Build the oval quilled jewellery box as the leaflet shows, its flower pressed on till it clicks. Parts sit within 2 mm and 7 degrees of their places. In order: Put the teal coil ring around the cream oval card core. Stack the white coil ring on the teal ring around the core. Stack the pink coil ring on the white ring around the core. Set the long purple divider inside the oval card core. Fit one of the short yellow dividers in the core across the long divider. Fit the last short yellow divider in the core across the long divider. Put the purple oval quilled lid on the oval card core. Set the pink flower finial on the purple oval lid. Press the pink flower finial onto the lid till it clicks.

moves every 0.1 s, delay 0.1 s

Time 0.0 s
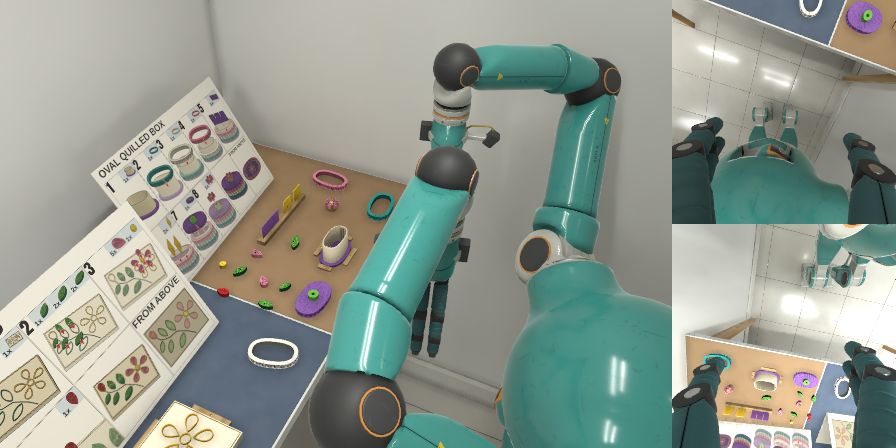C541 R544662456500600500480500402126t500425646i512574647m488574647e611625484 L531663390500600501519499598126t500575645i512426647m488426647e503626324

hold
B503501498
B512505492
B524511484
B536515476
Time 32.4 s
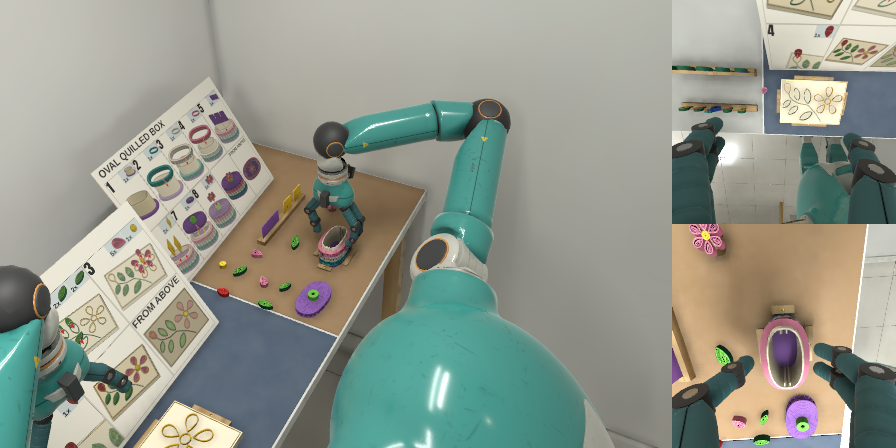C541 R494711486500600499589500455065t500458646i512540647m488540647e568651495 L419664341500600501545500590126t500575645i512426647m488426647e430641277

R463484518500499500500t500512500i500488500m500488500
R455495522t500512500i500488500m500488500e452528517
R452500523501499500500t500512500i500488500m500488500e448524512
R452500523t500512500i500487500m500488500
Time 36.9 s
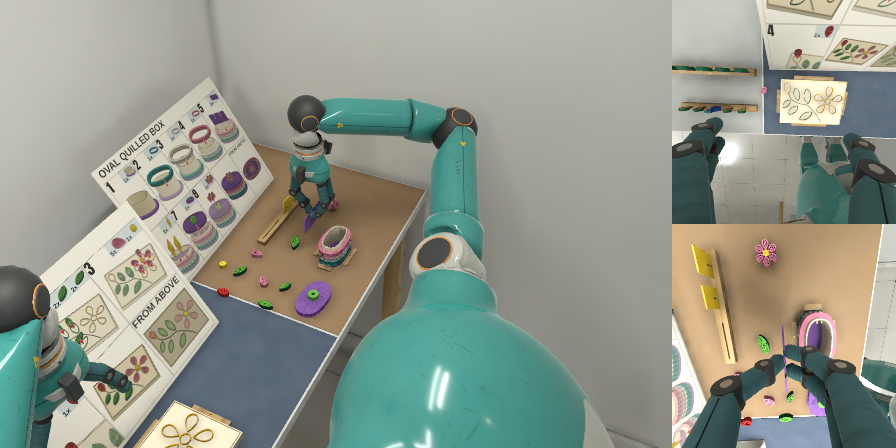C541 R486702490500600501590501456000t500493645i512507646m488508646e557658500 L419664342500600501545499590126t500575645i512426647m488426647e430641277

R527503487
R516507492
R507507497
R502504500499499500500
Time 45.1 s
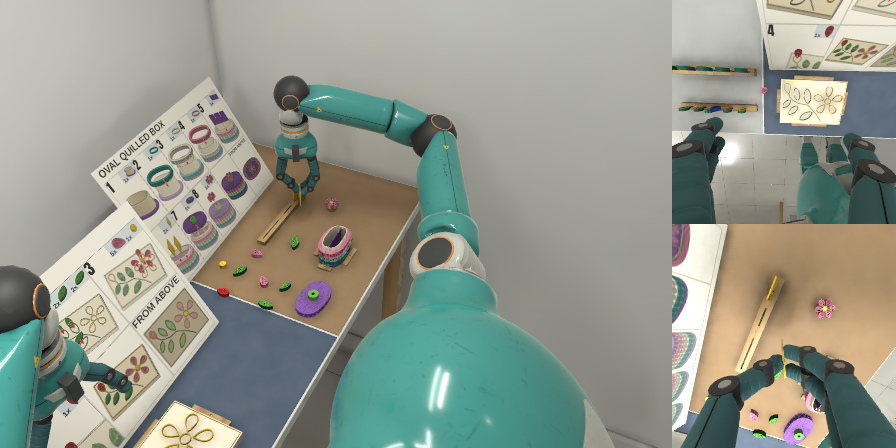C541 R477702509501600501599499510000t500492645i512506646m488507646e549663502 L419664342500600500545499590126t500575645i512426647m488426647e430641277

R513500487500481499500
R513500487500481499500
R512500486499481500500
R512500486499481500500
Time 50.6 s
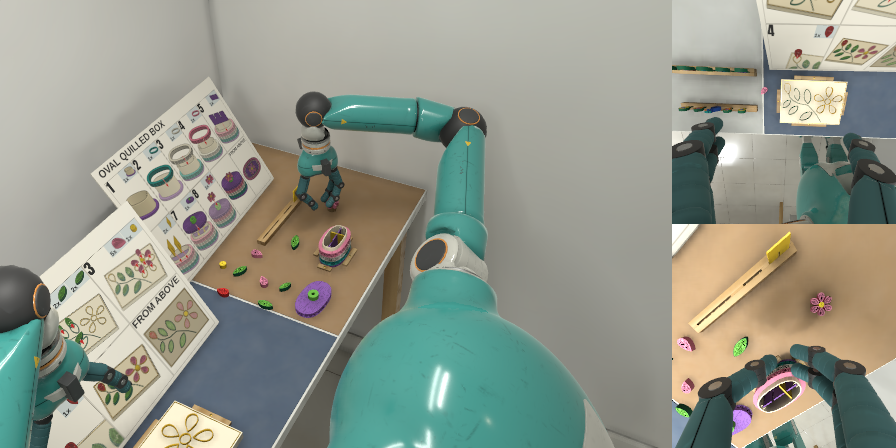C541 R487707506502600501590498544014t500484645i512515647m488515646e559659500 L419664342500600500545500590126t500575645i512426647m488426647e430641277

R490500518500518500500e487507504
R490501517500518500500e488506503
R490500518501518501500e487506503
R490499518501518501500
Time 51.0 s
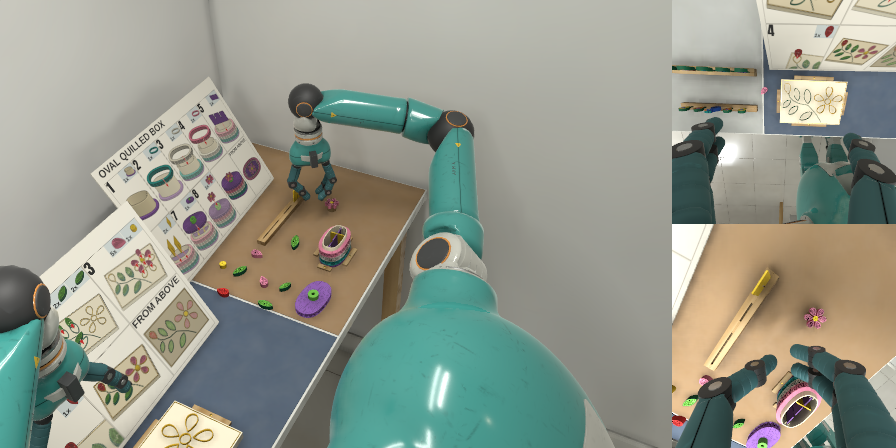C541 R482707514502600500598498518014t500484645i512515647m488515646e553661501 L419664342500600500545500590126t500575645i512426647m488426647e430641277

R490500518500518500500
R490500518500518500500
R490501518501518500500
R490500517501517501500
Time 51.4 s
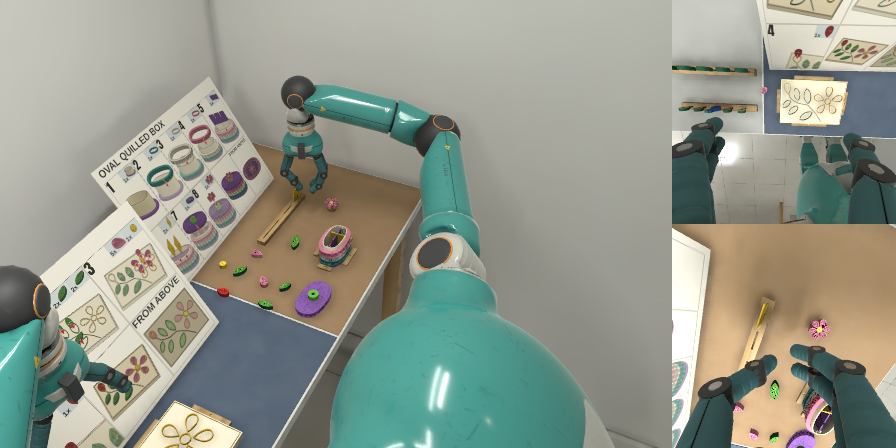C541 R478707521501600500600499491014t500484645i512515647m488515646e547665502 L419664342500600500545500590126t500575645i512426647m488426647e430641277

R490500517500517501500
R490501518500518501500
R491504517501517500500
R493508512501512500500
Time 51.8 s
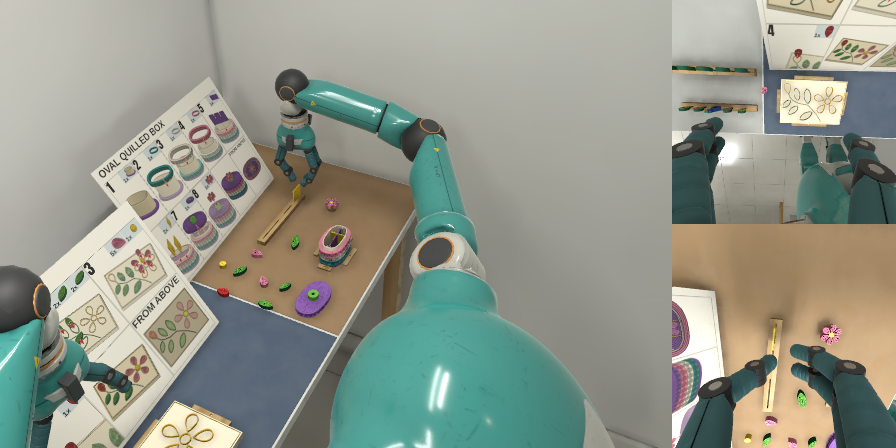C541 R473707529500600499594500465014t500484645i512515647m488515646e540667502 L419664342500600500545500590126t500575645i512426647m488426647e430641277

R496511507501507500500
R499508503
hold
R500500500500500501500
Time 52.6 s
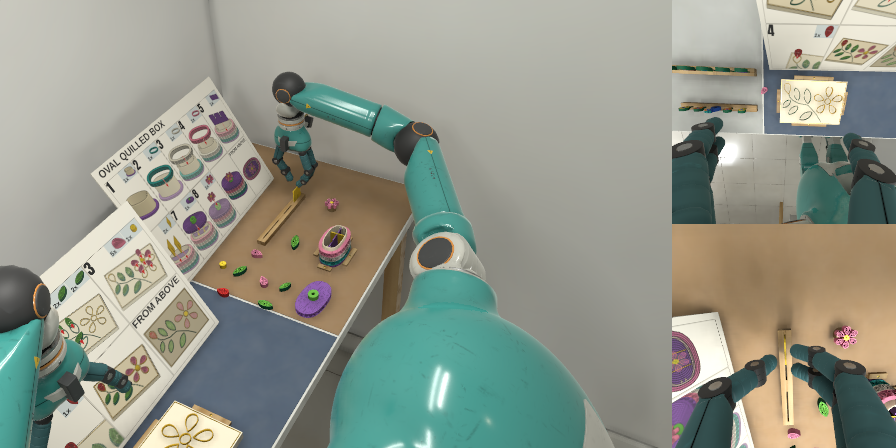C541 R472711532500600500590500456014t500484645i512515647m488515646e539668502 L419664342500600500545500590126t500575645i512426647m488426647e430641277

R500512499500500499500
R500512500
R500511500
R500509500
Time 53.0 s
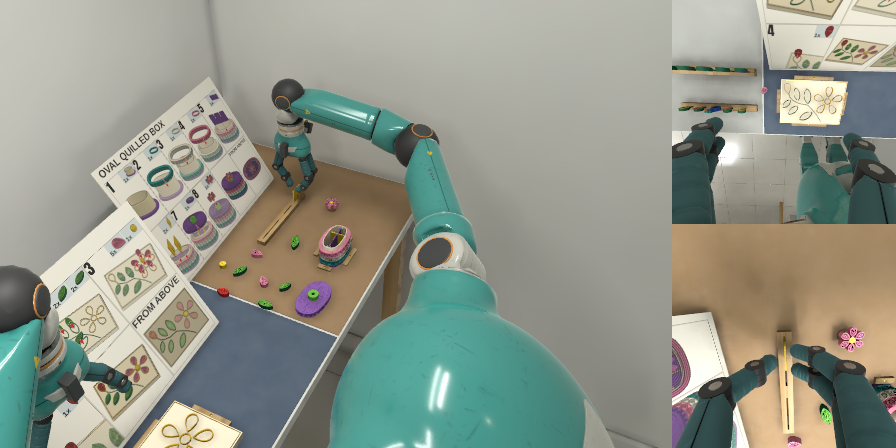C541 R472716532500600500590500456014t500484645i512515647m488515646e539670503 L419664342500600500545500590126t500575645i512426647m488426647e430641277

R500505500
hold
R500500500
Rt500505500i500495500m500495500
hold
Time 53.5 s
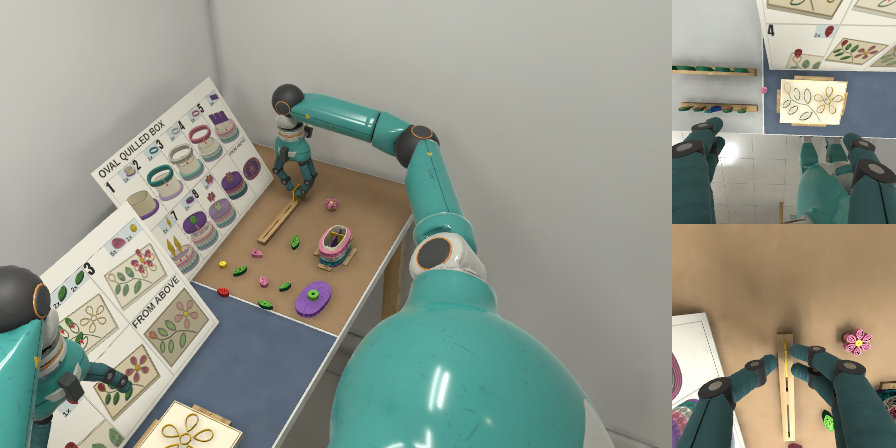C541 R472717532500600500590500456014t500484645i512515647m488515646e540670503 L419664342500600500545500590126t500575645i512426647m488426647e430641277

Rt500505500i500495500
Rt500505500i500495500m500495500
Rt500505500i500495500m500495500
Rt500505500i500495500m500495500
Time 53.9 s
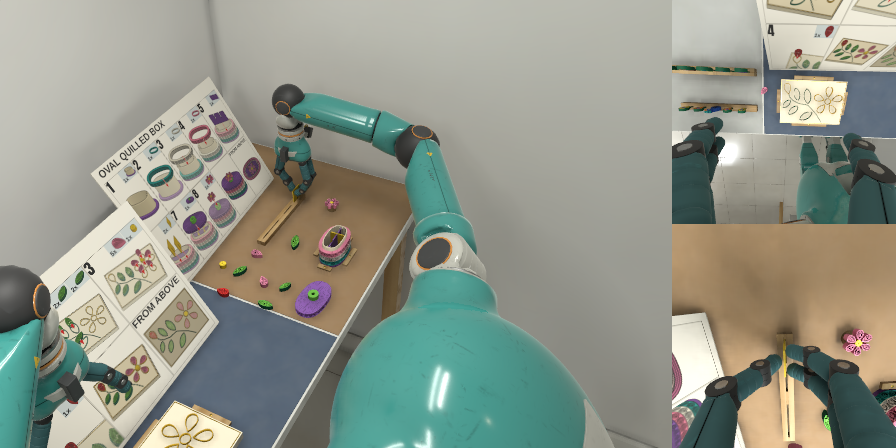C541 R472717532500600500590500456001t500491646i512509647m488509647e540670503 L419664342500600500545500590126t500575645i512426647m488426647e430641277

Rt500502499i500498499m500499499
Rt500507496i500495497m500496497
Rt500511494i500491496m500492496
Rt500512494i500490495m500491496
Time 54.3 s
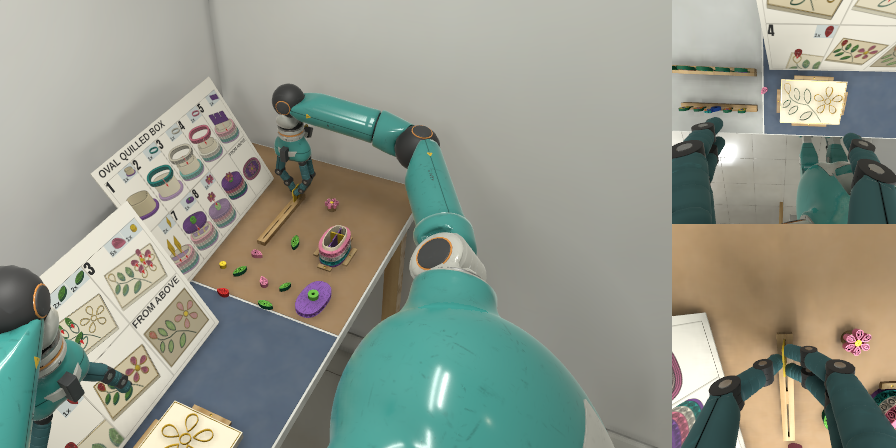C541 R472717532500600500590500456000t500492645i512507647m488508646e540670503 L419664342500600500545500590126t500575645i512426647m488426647e430641277

hold
R500495500
R500486500
R501476497500498500500
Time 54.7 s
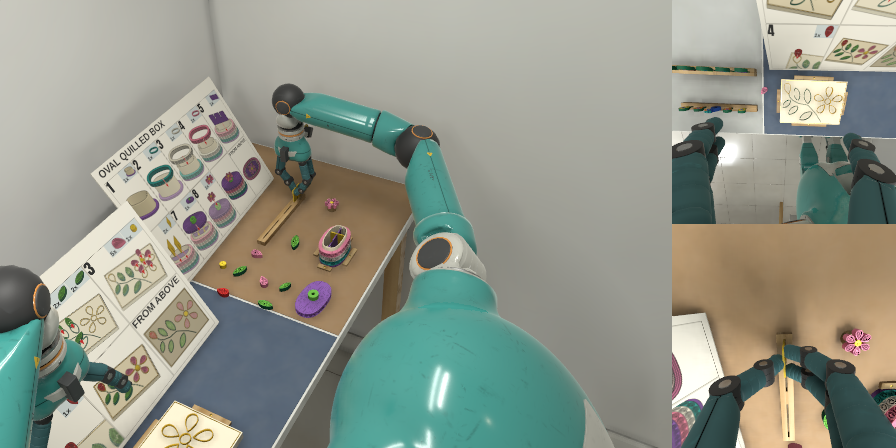C541 R472717532500600500590500456000t500493645i512507646m488507646e540670503 L419664342500600500545500590126t500575645i512426647m488426647e430641277

R503468493500494500500
R506469487500489500500
R508478482499484500500
R509489480499481499500
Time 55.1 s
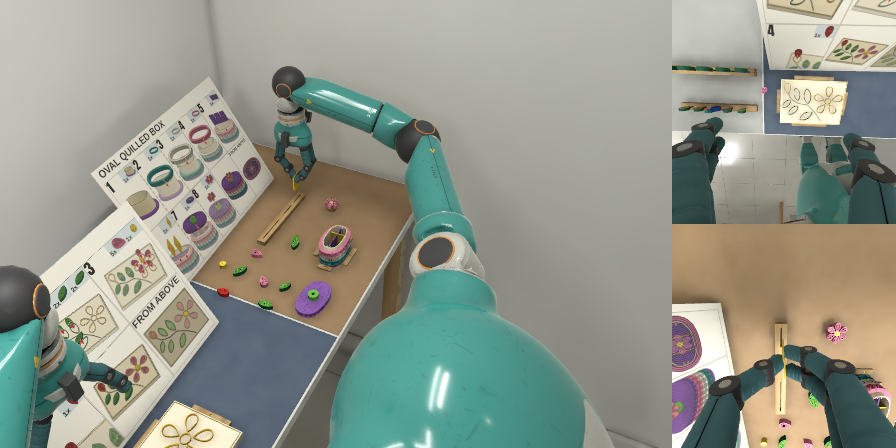C541 R474704528500600500595500467000t500493645i512507646m488507646e542665502 L419664342500600500545500590126t500575645i512426647m488426647e430641277

R509496479500481499500
R509499479500481499500
R509500479499481499500
R509500479499481499500
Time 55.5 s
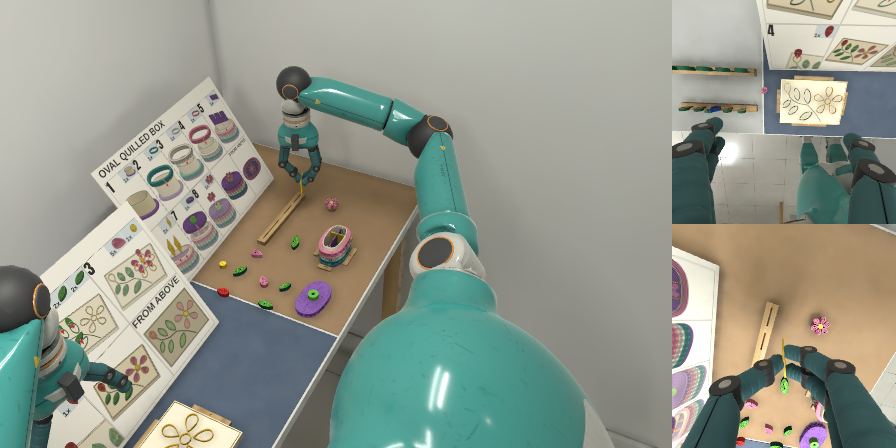C541 R477702520501600501600499492000t500493645i512507646m488507646e546664502 L419664342500600500545500590126t500575645i512426647m488426647e430641277

R509500479499481500500
R509500479499481500500
R509500479500481499500
R509500479500481499500
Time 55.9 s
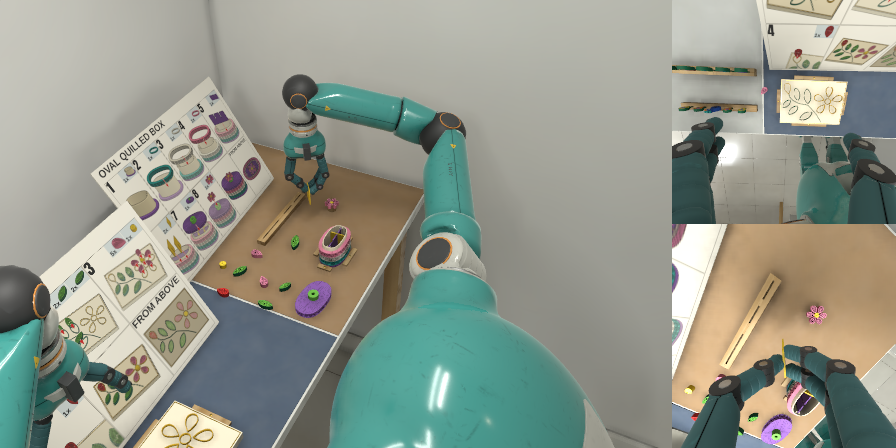C541 R482702509502600501597498525000t500493645i512507646m488507646e553661501 L419664342500600500545500590126t500575645i512426647m488426647e430641277

R509500479500481499500
R509500480500481499500
R509500479499481500500
R509500479499481500500
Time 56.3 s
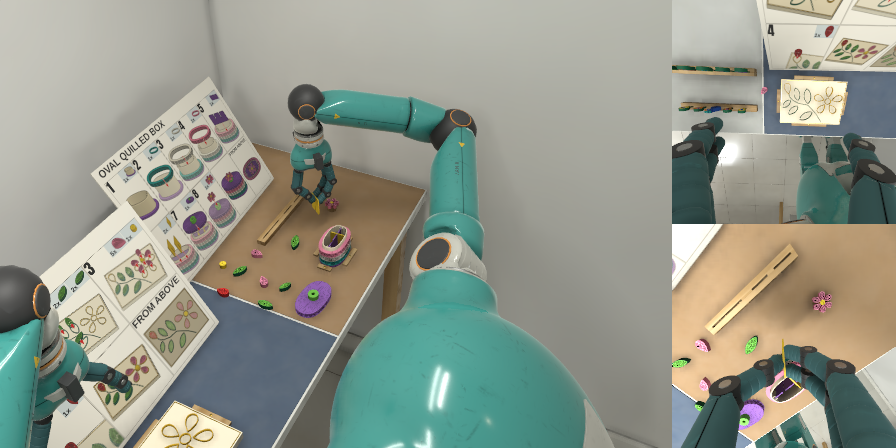C541 R486702500503600502586496551000t500493645i512507646m488507646e558658500 L419664342500600500545500590126t500575645i512426647m488426647e430641277

R509500479500481499500
R509500479500481499500
R509500479500481500500
R509499479500481500500
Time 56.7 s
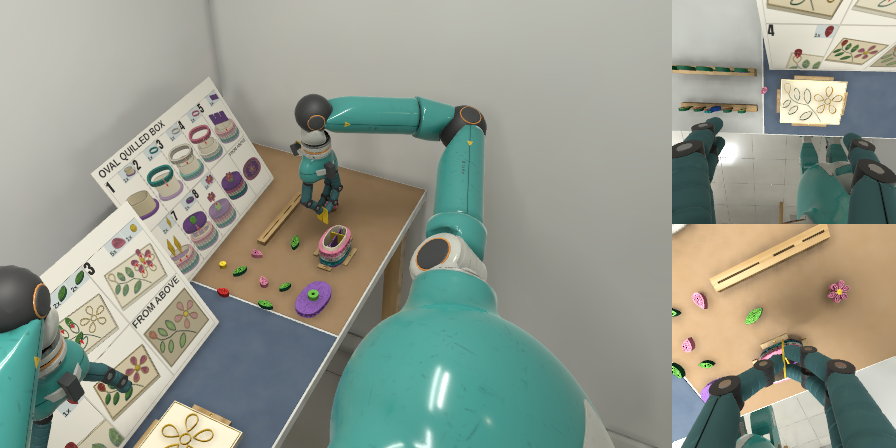C541 R490702491503600503568496574000t500493645i512507646m488507646e562655498 L419664342500600500545500590126t500575645i512426647m488426647e430641277

R509499479500481500500
R507502483500484499500
R505507488500490499500
R503508493499494500500
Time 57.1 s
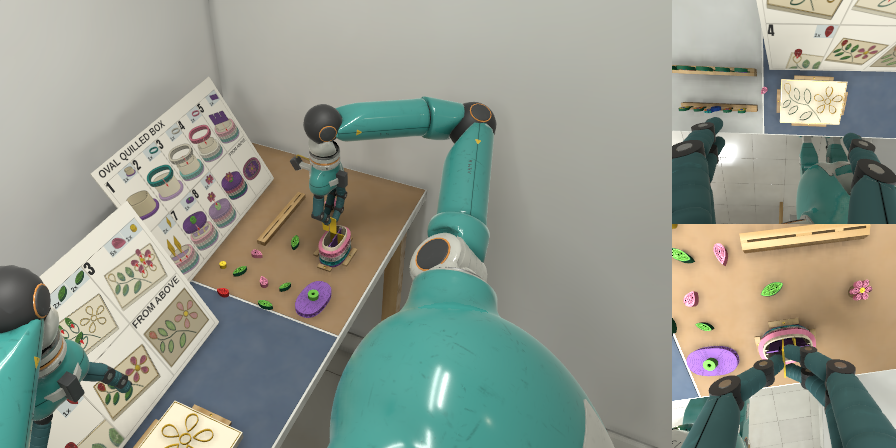C541 R493702483502600505547495588000t500493645i512507646m488507646e565654497 L419664341500600500545500590126t500575645i512426647m488426647e430641277

hold
hold
hold
R500501500
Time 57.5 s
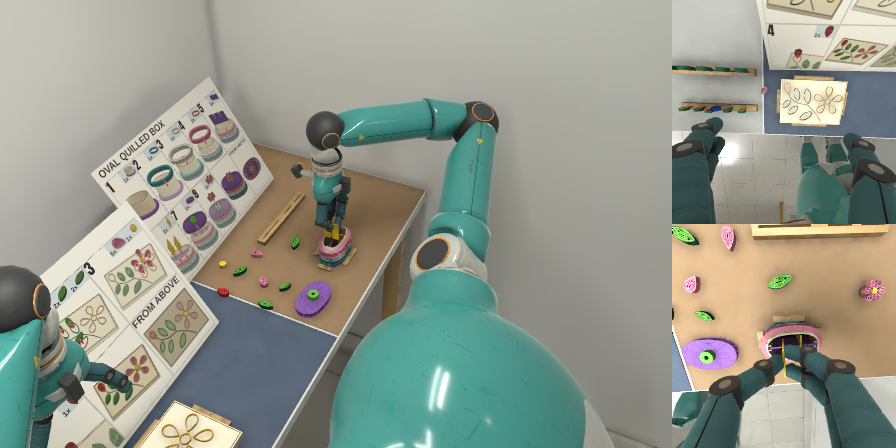C541 R494704482502600504544495590000t500493645i512507646m488507646e565653496 L419664342500600500545500590126t500575645i512426647m488426647e430641277

R501503501499500501500
R501504502499499501500
R501505502499499501500
R500505501
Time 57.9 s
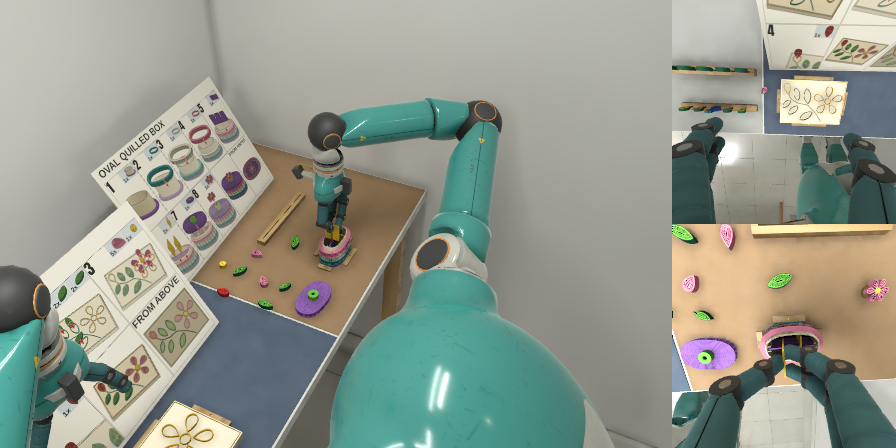C541 R494706482501600503543497590000t500493645i512507646m488507646e567652495 L419664342500600500545500590126t500575645i512426647m488426647e430641277

R501506500
R500506500
R500506500
R500506500
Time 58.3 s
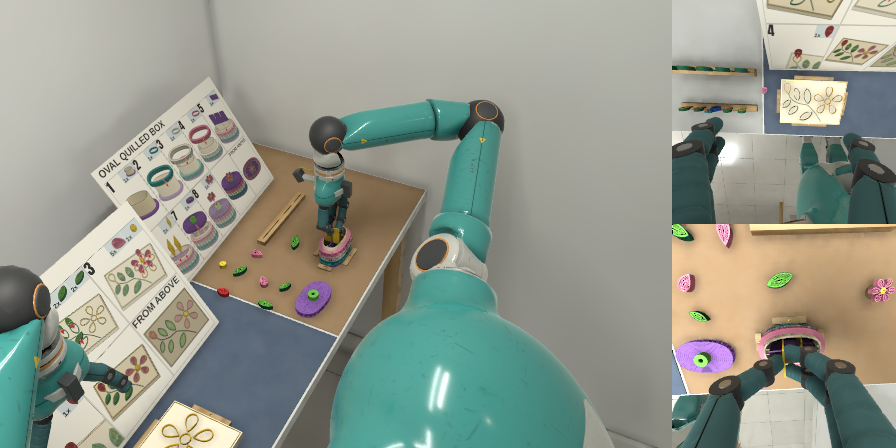C541 R494708482501600503543497590000t500493645i512507646m488507646e568652495 L419664342500600500545500590126t500575645i512426647m488426647e430641277

R500506500
R500505500
R500505500
R500506500
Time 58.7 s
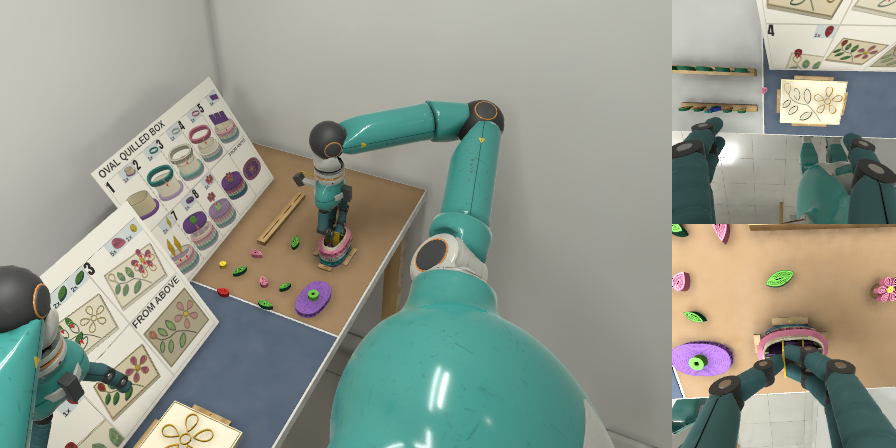C541 R494710482500600503543497590000t500493645i512507646m488507646e568652495 L419664342500600500545500590126t500575645i512426647m488426647e430641277

R500506500
R500506500t500510495i500492497m500493497
Rt500504498i500497499m500497499
R500501500t500499500i500501500m500501500
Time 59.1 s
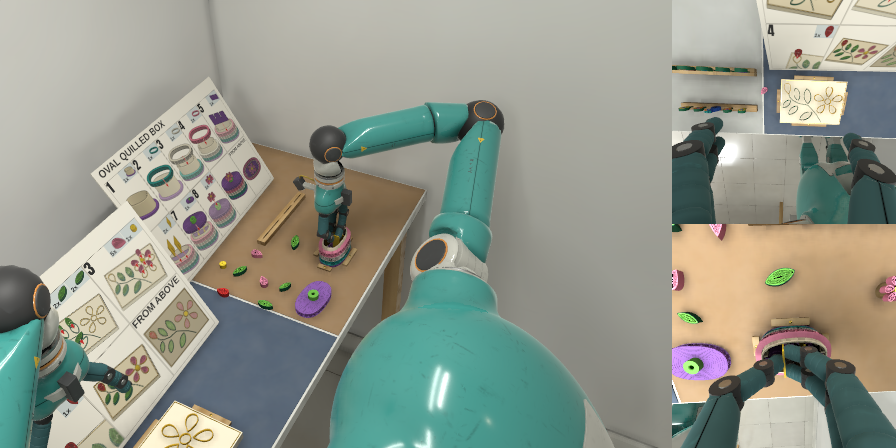C541 R494713482501600502543498590000t500493645i512507646m488507646e568652495 L419664342500600500545500590126t500575645i512426647m488426647e430641277

Rt500498500i500502500m500502500
Rt500497500i500503500m500503500
hold
Rm500501500
Rt500499500i500501500
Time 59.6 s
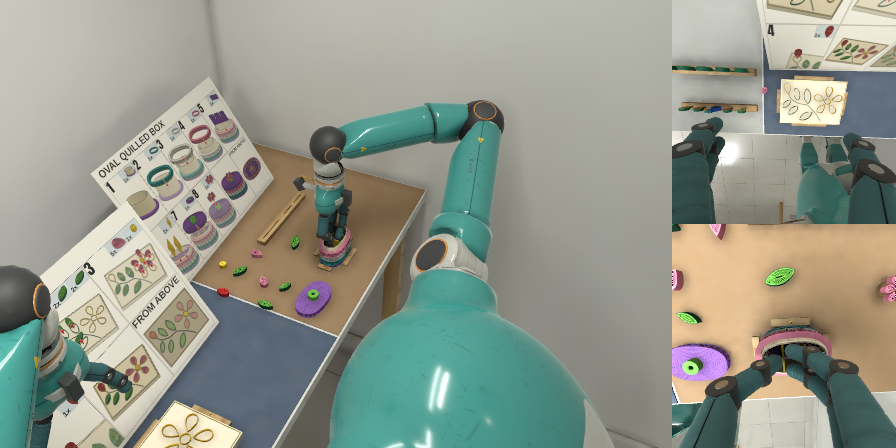C541 R494713482500600503543498590004t500489645i512510647m488510646e568652495 L419664342500600500545500590126t500575645i512426647m488426647e430641277

Rt500499500i500501500m500501500
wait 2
R500491499500501500500t500499500
R499483498500503500500
R498485494500509500500
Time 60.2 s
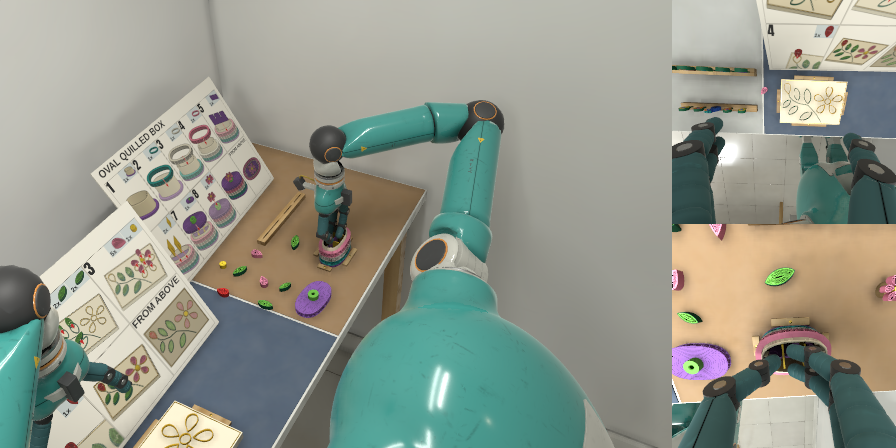C541 R494710482500600503544497590007t500488645i512511647m488511646e567652495 L419664342500600500545500590126t500575645i512426647m488426647e430641277

R497492489500516500500t500495500i500505500m500505500
R496496487500519500500t500487500i500513500m500513500
R495499487500519500500t500480500i500521500m500520500
R496500487500519500500t500475500i500525500m500525500
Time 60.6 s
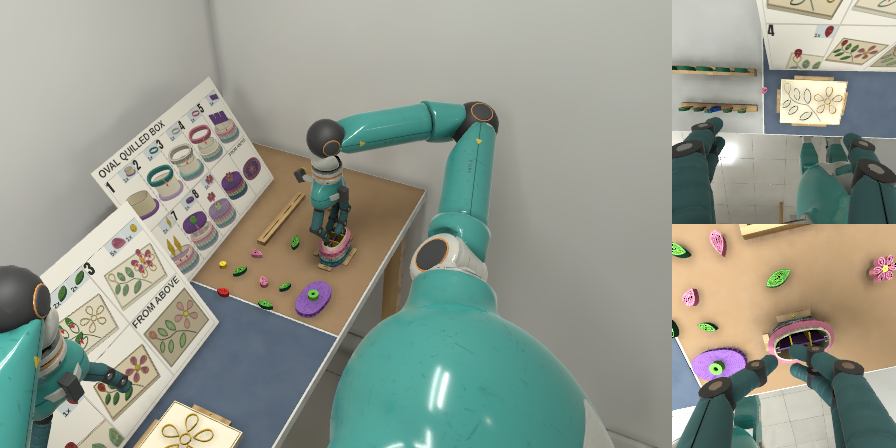C541 R493707478501600502561498579017t500482645i512516647m488516646e565654497 L419664342500600500545500590126t500575645i512426647m488426647e430641277

R496500487500519500500t500479500i500522500m500521500
R496500487499519500500m500514500e488503503
R495500487499519500500
R495500486500519501500
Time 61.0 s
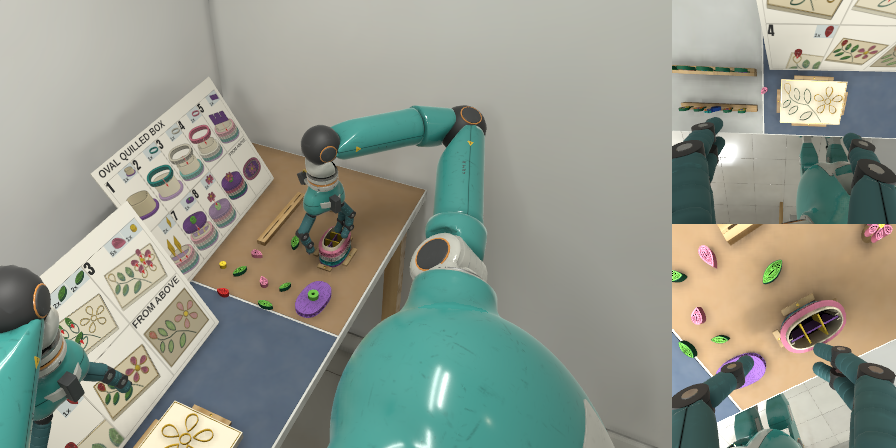C541 R491707473501600502581498559068t500457645i512542647m488541647e560656499 L419664342500600500545500590126t500575645i512426647m488426647e430641277

R496501487500519500500
R496500487500520500500
R496500487500520500500
R496500486500519501500
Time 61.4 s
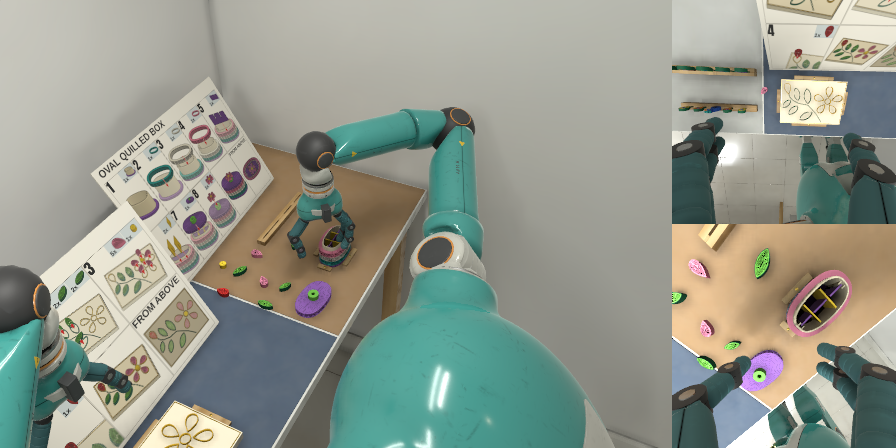C541 R489707466501600501595498530072t500455645i512544647m488544647e553659501 L419664342500600500545500590126t500575645i512426647m488426647e430641277

R496500487500519501500
R496500487500519500500
R496500487500519500500
R496500487500519500500
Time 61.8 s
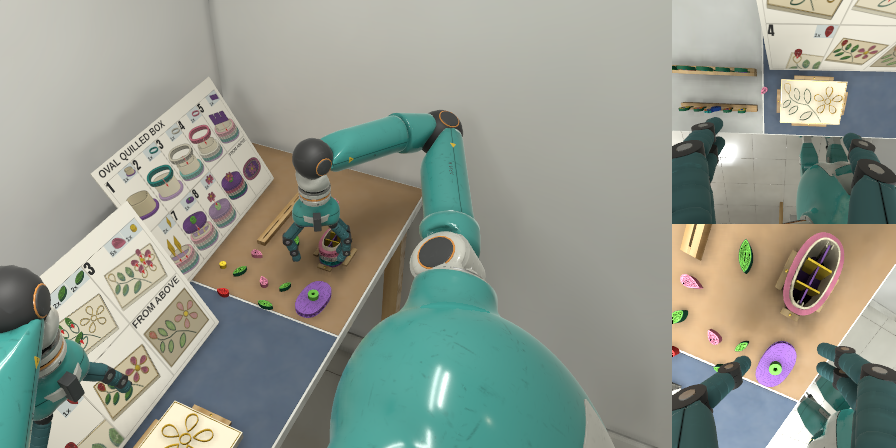C541 R488707460501600501600499502072t500455645i512544647m488544647e547661502 L419664342500600500545500590126t500575645i512426647m488426647e430641277

R496500487500520501500
R496502487500520501500
R496503487500519500500
R496507487500519500500
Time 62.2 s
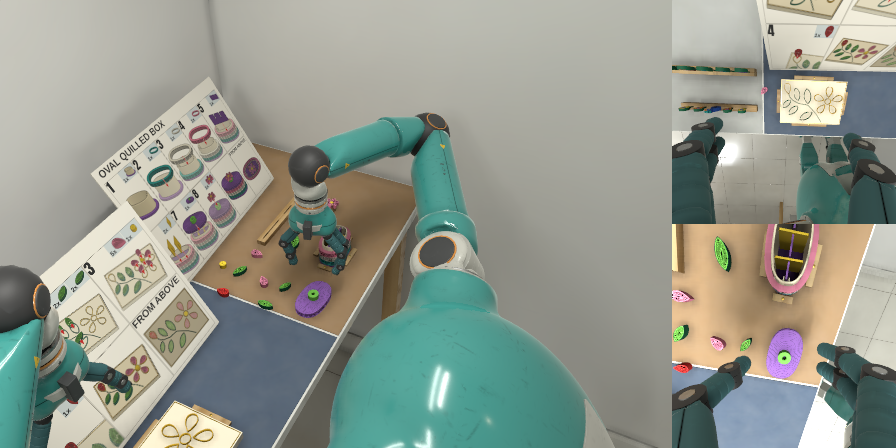C541 R486707455500600500596500473072t500455645i512544647m488544647e541663502 L419664342500600500545500590126t500575645i512426647m488426647e430641277

R496511487500518501500
R497515491500513501500
R498516496500506500500
R500511499500502500500
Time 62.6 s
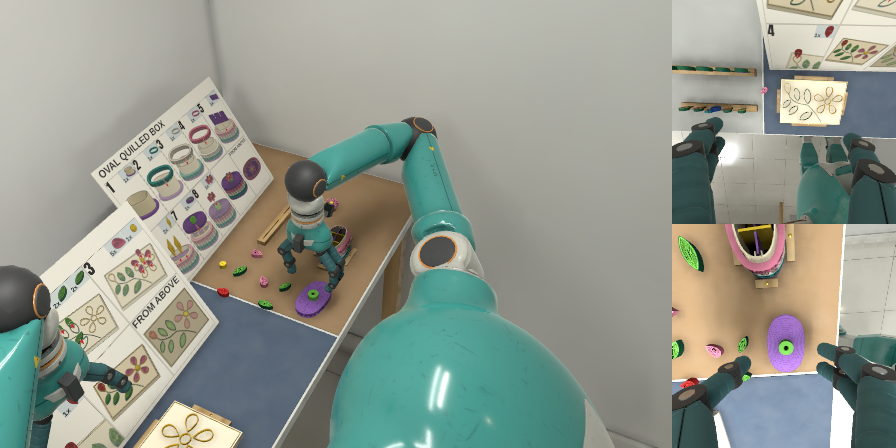C541 R485712450500600500588500452072t500455645i512544647m488544647e537666502 L419664342500600500545500590126t500575645i512426647m488426647e430641277

R500504500
hold
hold
R500507500e502499500
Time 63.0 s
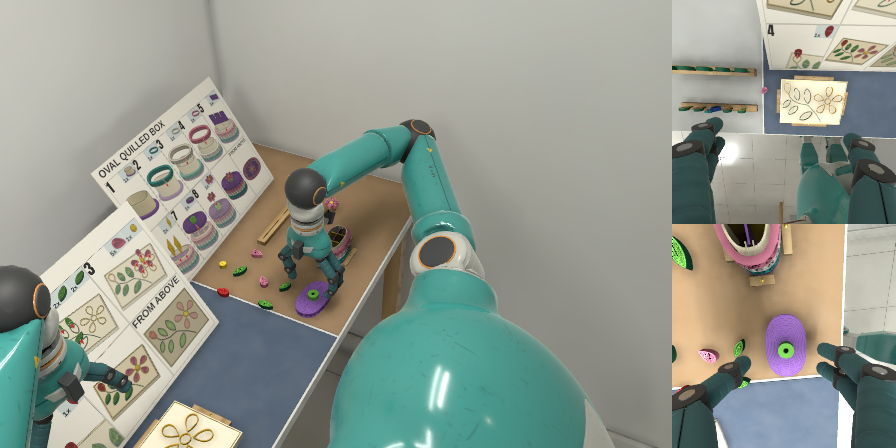C541 R485714450500600500587500451072t500455645i512544647m488544647e537666502 L419664342500600500545500590126t500575645i512426647m488426647e430641277

R501515500500501500500
R501517500
R501517500
R501516500
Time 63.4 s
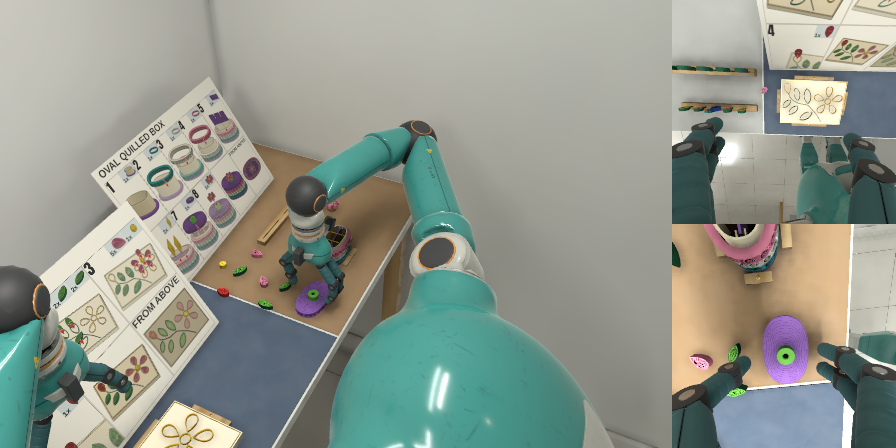C541 R485720450500600500587500450072t500455645i512544647m488544647e538668502 L419664342500600500545500590126t500575645i512426647m488426647e430641277

R500513500
R500507500
hold
hold
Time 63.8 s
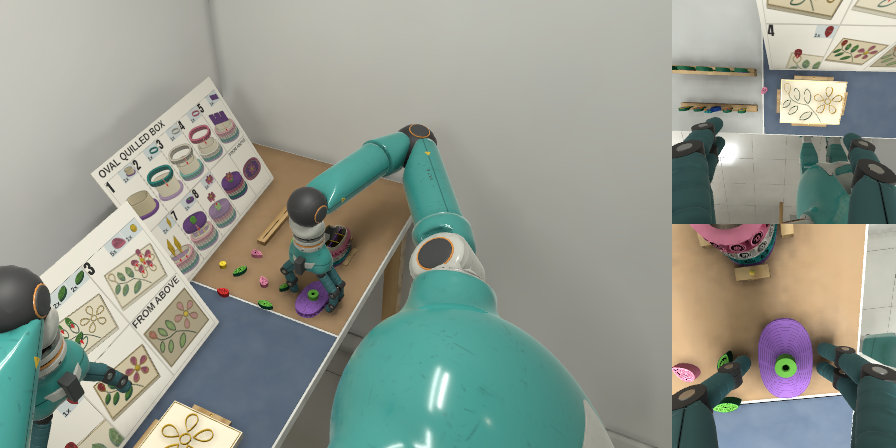C541 R485724450500600500587500450072t500455645i512544647m488544647e538669503 L419664342500600500545500590126t500575645i512426647m488426647e430641277

Rt500504500i500496500m500496500
Rt500512500i500488500m500488500
Rt500512500i500488500m500488500
Rt500501500i500499500m500499500
Rt500504499i500497499m500497499
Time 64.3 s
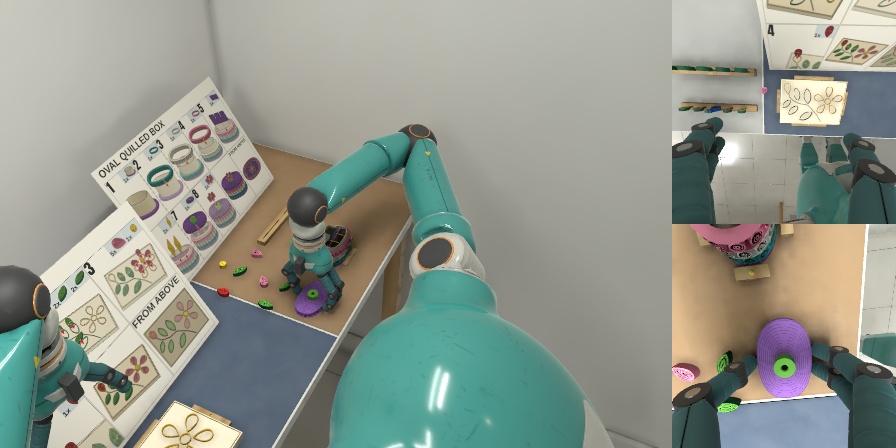C541 R485724450500600500587500450058t500462646i512536647m488536647e538669503 L419664342500600500545500590126t500575645i512426647m488426647e430641277

Rt500510498i500494499m500493499
Rt500514497i500490498m500490498
Rm500490499
Rt500513497i500489498m500488498
Rt500513498
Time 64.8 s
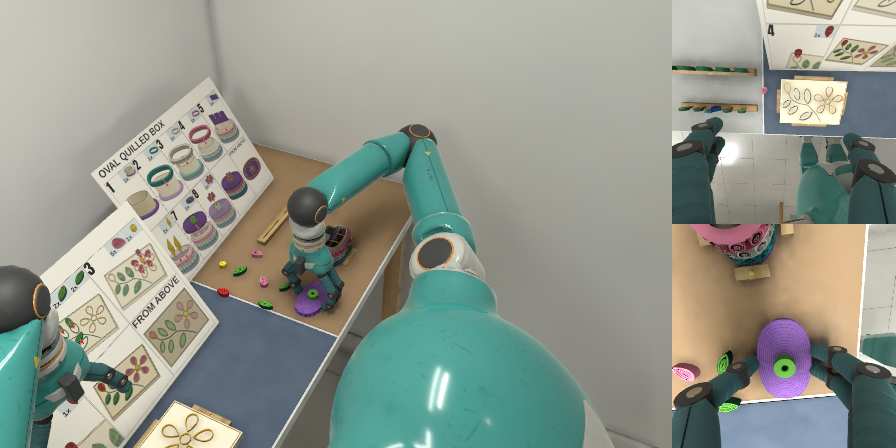C541 R485724450500600500587500450053t500465645i512535646m488535646e538669503 L419664342500600500545500590126t500575645i512426647m488426647e430641277

hold
R500499500
R500492500
R500482500
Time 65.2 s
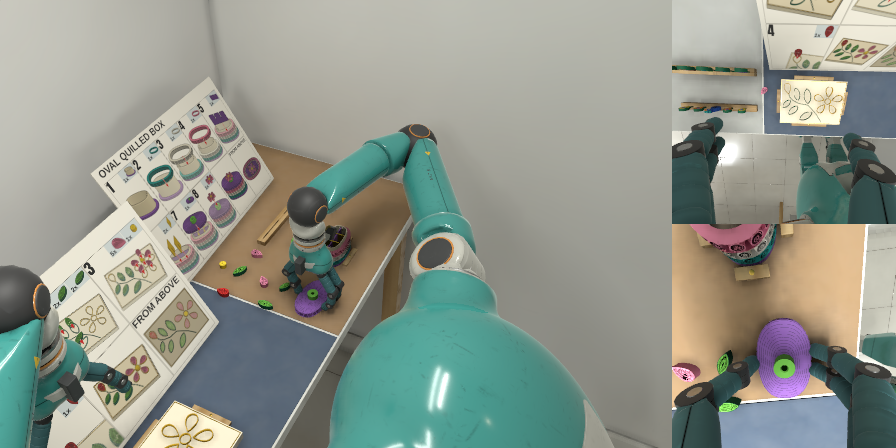C541 R485723450500600500587500450053t500465645i512535646m488535646e538669502 L419664342500600500545500590126t500575645i512426647m488426647e430641277

R501469503
R503461509499499500500
R509466523499497500500
R514477536500495499500
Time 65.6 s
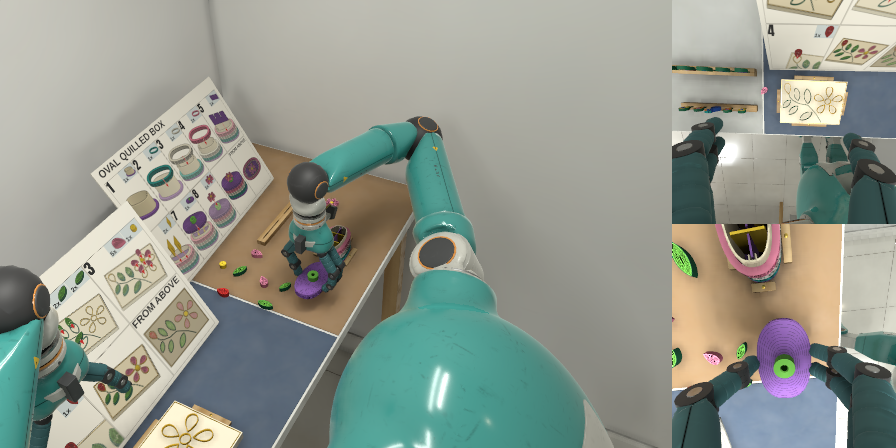C541 R486710453499600499587500452053t500465645i512535646m488535646e540664502 L419664341500600500545499590126t500575645i512426647m488426647e430641277

R516489542500495499500
R515497541500495500500
R512502530
R507505517500498500500
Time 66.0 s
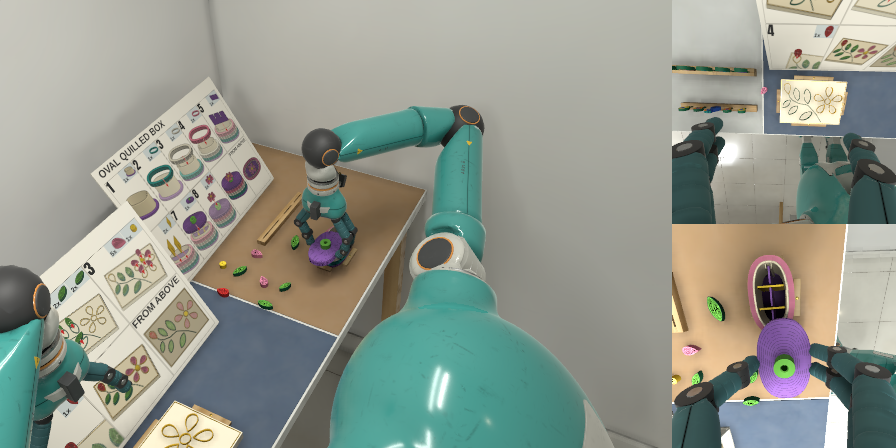C541 R493707471500600500591500458053t500465645i512535646m488535646e562655498 L419664342500600501545499590126t500575645i512426647m488426647e430641277

R502504507
hold
hold
hold
R501501506
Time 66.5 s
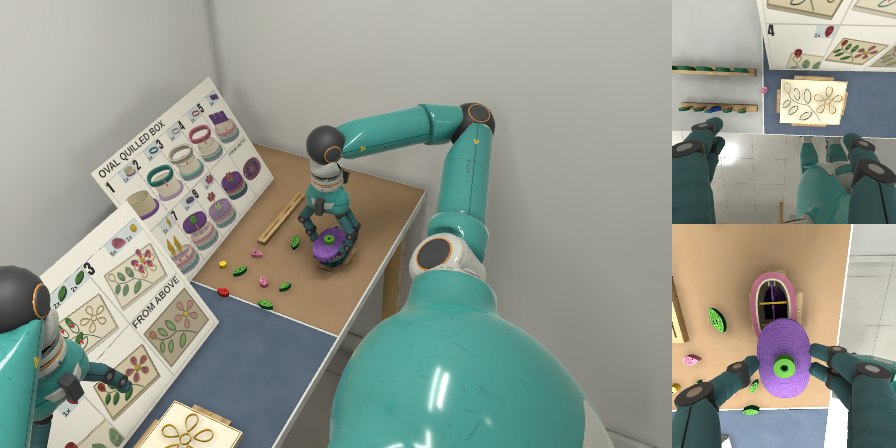C541 R493708473500600499591500459053t500465645i512535646m488535646e564654497 L419664342500600500545500590126t500575645i512426647m488426647e430641277

R503502513
R506503521501500500500
R507503525
R506504523
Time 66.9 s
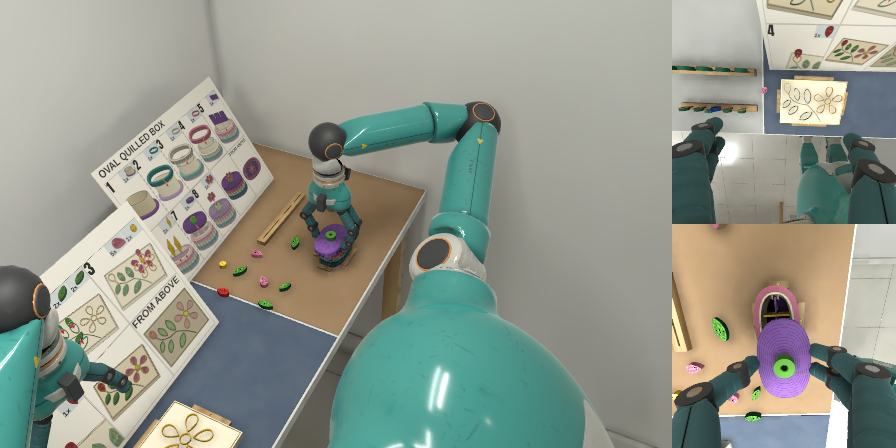C541 R495709478500600500591500459053t500465645i512535646m488535646e567652496 L419664342500600500545500590126t500575645i512426647m488426647e430641277

R504505516
R502507508
R501509503
R500510501
